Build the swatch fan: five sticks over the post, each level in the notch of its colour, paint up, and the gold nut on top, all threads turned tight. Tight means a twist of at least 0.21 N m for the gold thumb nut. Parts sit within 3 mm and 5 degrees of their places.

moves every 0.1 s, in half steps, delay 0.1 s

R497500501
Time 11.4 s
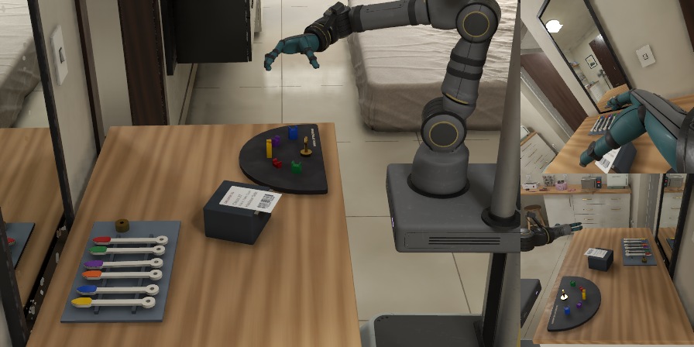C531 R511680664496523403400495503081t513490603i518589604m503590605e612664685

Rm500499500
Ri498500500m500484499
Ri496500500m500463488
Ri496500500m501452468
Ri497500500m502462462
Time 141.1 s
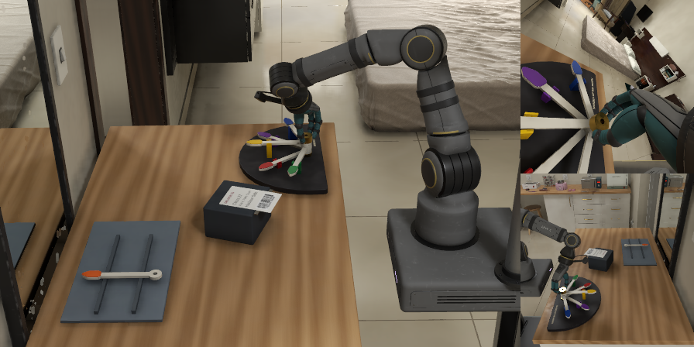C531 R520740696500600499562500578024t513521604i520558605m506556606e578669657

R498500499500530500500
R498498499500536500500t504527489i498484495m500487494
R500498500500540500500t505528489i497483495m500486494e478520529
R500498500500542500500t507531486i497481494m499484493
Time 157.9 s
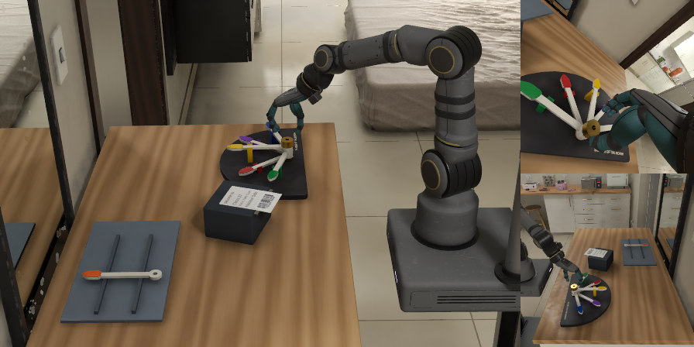C531 R507733691500600500402500519044t512511604i520567605m505567605e588663636

R497504501499384502500
R499510502501394503500
R499510502501426503500
hold
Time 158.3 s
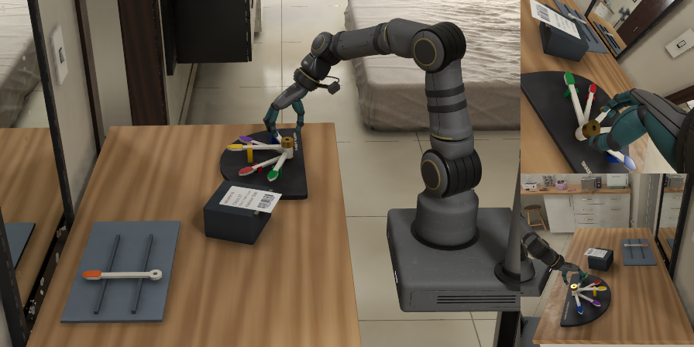C531 R507734692499600500406499465044t512511604i520567605m505567605e583666649

R498502499500488500500
R500500500
hold
R500500500
R500508500
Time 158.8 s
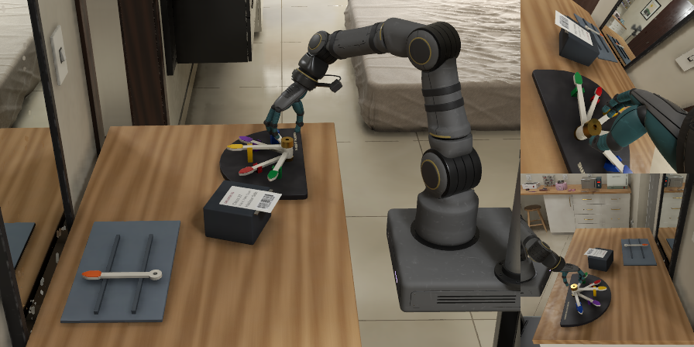C531 R507734692499600500408499460044t512511604i520567605m505567605e582666651

R502520501501500498500t500501500i500499500m500499500
R502526501
R500528500t500502500
R498522499t501504500i500499500m500499500
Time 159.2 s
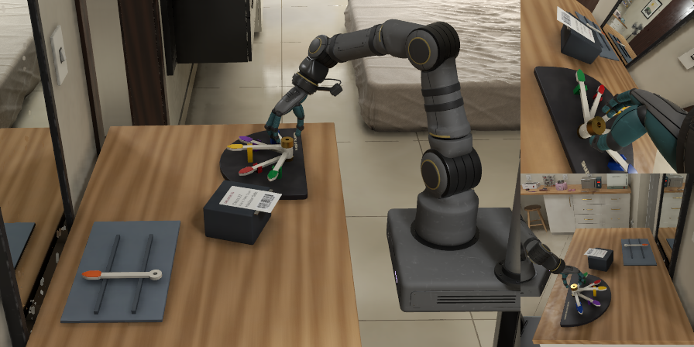C531 R508739692500600500408500460042t512512604i520566605m505567605e582666651

R498516499t500501500
Rt500504500i500498500m500498500
Rt500499500i500499500m500499500
hold
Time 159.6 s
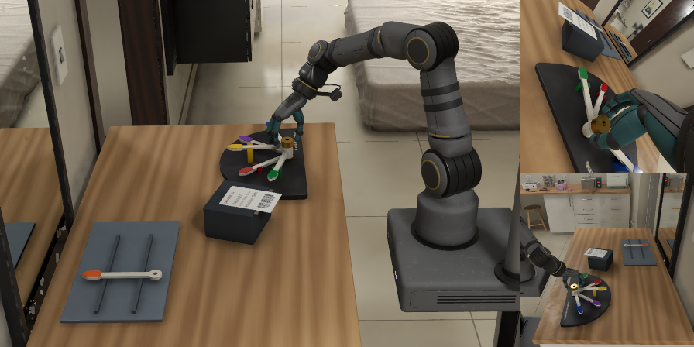C531 R508740692500600500408500460039t513514604i520565605m505565605e581667652

Rt500503500i500496500m500496500
Rt500505500
Ri500495500m500496500
Rt500504500i500496500m500496500
Rt500504500i500496500m500496500
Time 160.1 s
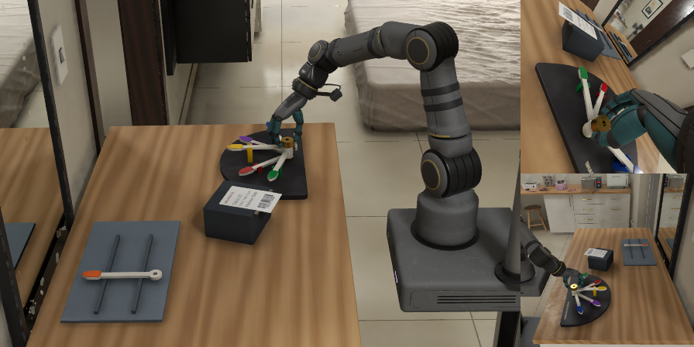C531 R508740692500600500408500460030t513518604i520560605m505561605e581667652

Rt500504500i500496500m500496500
Rt500504500i500496500m500496500
Rt500499500i500496500m500501500
Rt500504499i500499500m500499500
Rt501515496i499495498m500494498
Rt502521494i499492498m500491497
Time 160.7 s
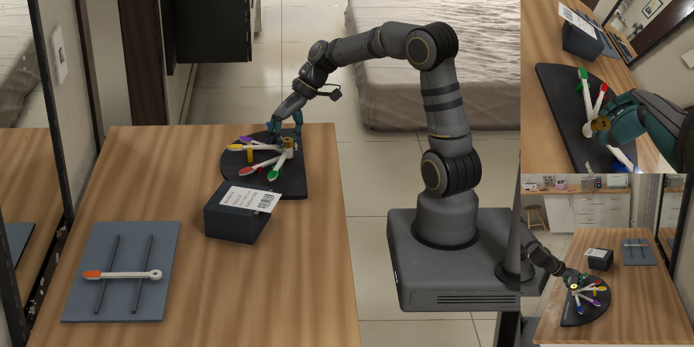C531 R508740692500600500408500460023t513521604i520556605m505557605e581667652

Rt501517496i499493498m500493498
R499500502t501518495i499492498m500492497
R503500503
R509500505t502519494i498491497m499491497
R515500507
R520500510t502520493i498488497m499489496
R525500512t502521492i498485495m500486494
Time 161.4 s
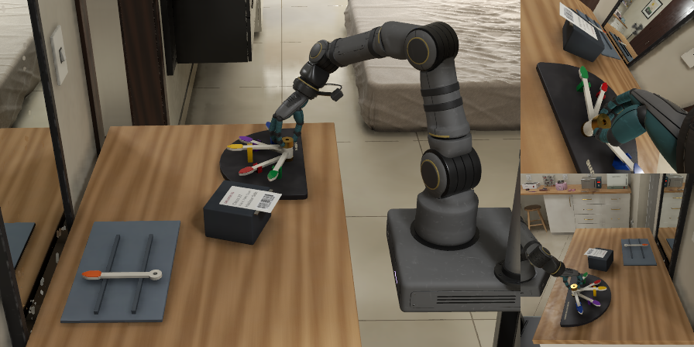C531 R509740692500600500409500460022t513525604i520559605m504560606e582667652

R531500516i498482495m500483494
R536500518t502518493m500482493
R534500517
R532500517
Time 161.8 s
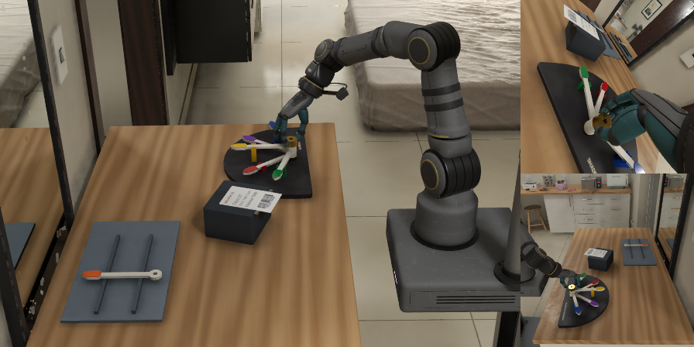C531 R513740694499600500409499459021t513526603i521560606m504560605e583666651

R529500515
R529500515
R525500514
R522500511
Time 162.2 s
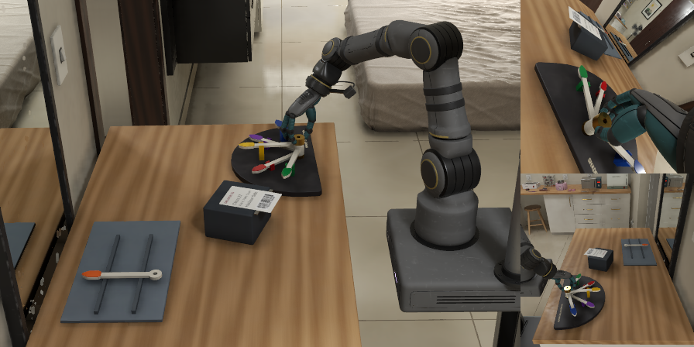C531 R517740696499600500409499459021t513526603i521559606m504560605e584666651

R516500509
R512500508
hold
hold
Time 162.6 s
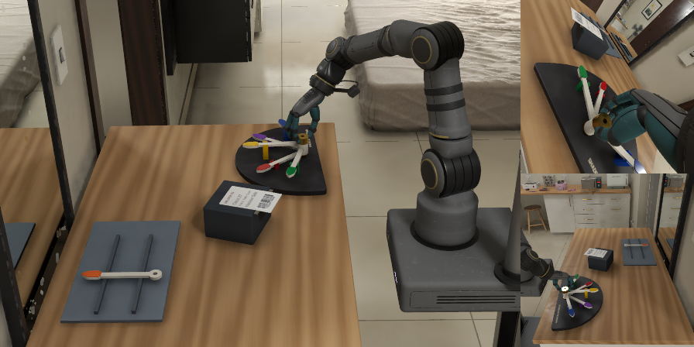C531 R518740696500600500409499459021t513526603i521559606m504560605e584666651

hold
hold
hold
hold
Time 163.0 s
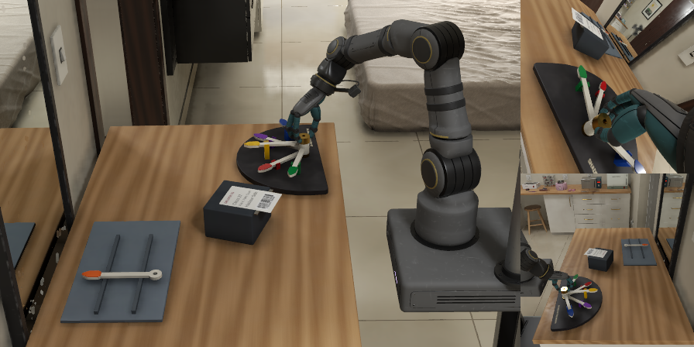C531 R519740696500600500409500459021t512525604i521558605m504559605e584666651

hold
hold
Rm501486494
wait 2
R496500499t503526490i497482494m500484494
R492500498500502500500t504533484i496479491m500481491
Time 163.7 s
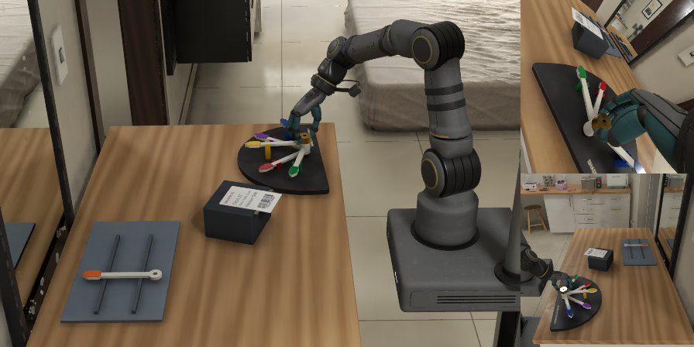C531 R519740697500600500409500460021t512523604i521557605m505558605e584666651

R490500497500504500500t504534483
R492500498500508500500t505537481i497478491m499480491
R494498500500512500500t505539481
R496498501500516500500
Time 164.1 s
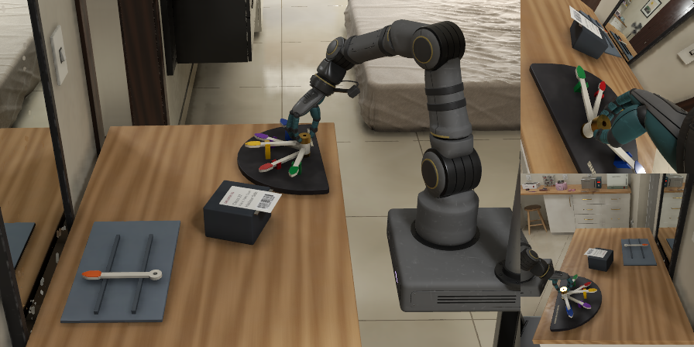C531 R518740696500600500407500463021t511522604i520554604m504556605e584666650

R497500501500520500500
R497500501500520500500t508540480i497481492
R497500501500520500500
R497498501500520500500
